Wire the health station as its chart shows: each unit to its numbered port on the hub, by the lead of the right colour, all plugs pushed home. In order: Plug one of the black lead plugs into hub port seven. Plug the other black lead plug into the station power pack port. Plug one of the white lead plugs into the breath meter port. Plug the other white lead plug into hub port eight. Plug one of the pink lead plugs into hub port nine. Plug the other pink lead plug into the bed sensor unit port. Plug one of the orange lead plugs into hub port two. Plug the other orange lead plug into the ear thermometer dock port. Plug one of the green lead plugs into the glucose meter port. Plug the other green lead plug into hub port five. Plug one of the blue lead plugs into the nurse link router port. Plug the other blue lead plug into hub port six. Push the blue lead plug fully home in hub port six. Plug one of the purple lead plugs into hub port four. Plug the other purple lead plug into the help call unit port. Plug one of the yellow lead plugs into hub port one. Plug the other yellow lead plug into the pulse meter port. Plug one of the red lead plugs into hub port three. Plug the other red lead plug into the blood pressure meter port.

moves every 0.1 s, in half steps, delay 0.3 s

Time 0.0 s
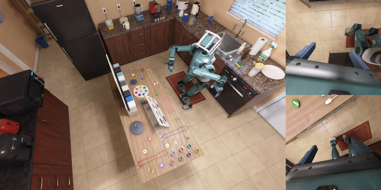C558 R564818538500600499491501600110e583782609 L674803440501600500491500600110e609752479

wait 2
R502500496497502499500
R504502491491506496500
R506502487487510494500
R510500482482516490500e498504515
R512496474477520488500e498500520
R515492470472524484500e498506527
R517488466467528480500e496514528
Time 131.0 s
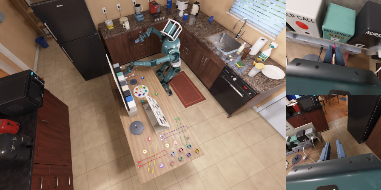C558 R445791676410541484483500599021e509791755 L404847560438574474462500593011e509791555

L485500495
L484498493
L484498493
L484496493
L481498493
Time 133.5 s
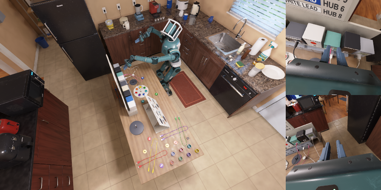C558 R445791676410541484483500599021e509791755 L406809560431567473463499593021e515773550

L507372500495500510500e514454515
L508374502495500510500e512456521
L513382502496500512500e515458517
L521402504497502511500e521464504
L530426503496504509500
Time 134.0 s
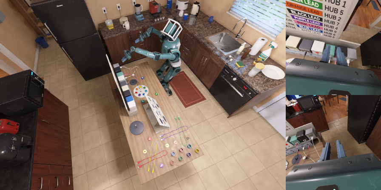C558 R445791676410541484483500599021e509791755 L408774560425558470463500593021e519759553

L544458504496504509500
L555488506498506508500
R500502500 L568520508497508507500
L578546509497508507500e561508423
R498502501 L586566511499510505500e564518424
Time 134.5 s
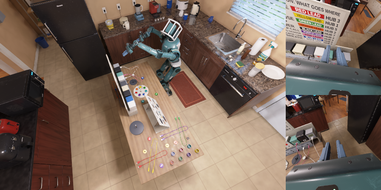C558 R445791676410541484483500598021e509791755 L419757562418550471466499594021e528752546

R498502501501502497500 L593580514500512504500e565528426
L594584513500512504500
R499502498 L594586513498510504500
L592586512498510504500
L584578512499510503500
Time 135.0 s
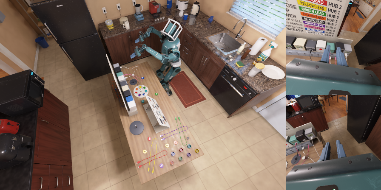C558 R444792677411542485483500599021e508791755 L443774565413544479476499597021e546758526

L563558508501508502500e541532471
L538536505501506502500
L518520503
L505508501
hold
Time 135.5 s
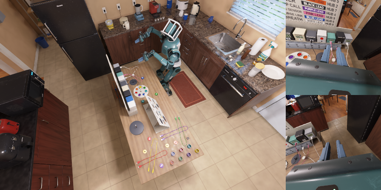C558 R444792676411542485484500599021e508791755 L462790568409540486484499599021e558768516

hold
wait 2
B500499498
B501495492
B502489484
R498502504 B502483476
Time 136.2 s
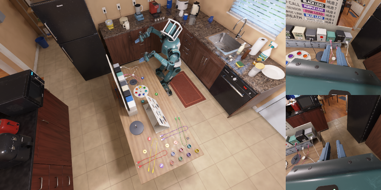C558 R444792677411542485484500599021e509791755 L463792568410540486484499599021e558769516

B502478468
B502474461
B503470456
B503467452
B503466449
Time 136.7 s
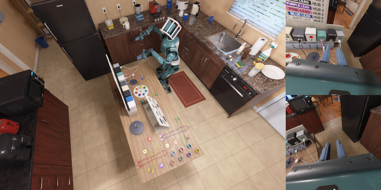C558 R446792700409542495494500600021e518791772 L453792591409540495495499600021e542769529

B503466448
B503465448
B503466450
B503468452
B503472457
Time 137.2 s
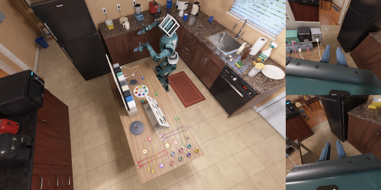C558 R456792745410542512513500599021e540791801 L441792636409540513514499599021e517769558

B503475463
B502480470
B501485477
L501500497500500500500 B501490484
B501495493
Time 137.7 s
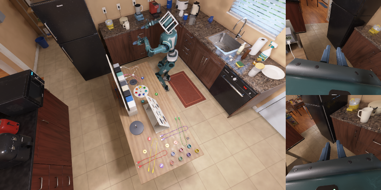C558 R469792779413542526529500596021e562791821 L438791673413540527529499596021e500769584

B502497502
B505495511
B510491519
B515486527
B519482535
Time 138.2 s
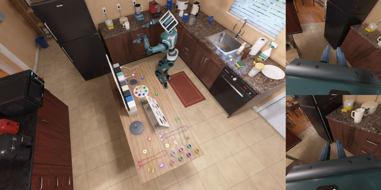C558 R471792784414542527530500595021e564791825 L438791679413540528531499595021e499769589

B522479542
B526476548
B530473555
B533470560
B534469564
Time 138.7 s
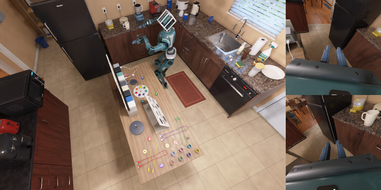C558 R451792780411542515516500599021e537791834 L434791671410540516517499599021e506769591

B536467568
B538466570
B539466570
B539466572
B539466571
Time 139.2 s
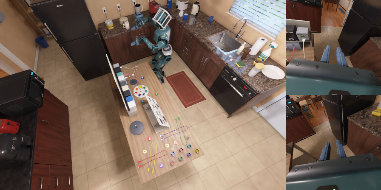C558 R418792767410542492491500600021e488791841 L429791658409540493492499600021e519769598

B537467569
B535469566
B534470563
B531472557
B528474552
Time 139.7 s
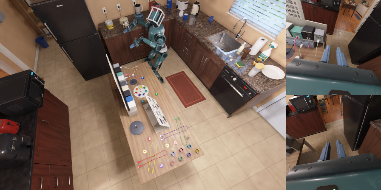C558 R388792744415542468465500594021e435791833 L427791641414540468465499594021e531769608

B525477547
B521481539
B517484532
B512488524
B507493515
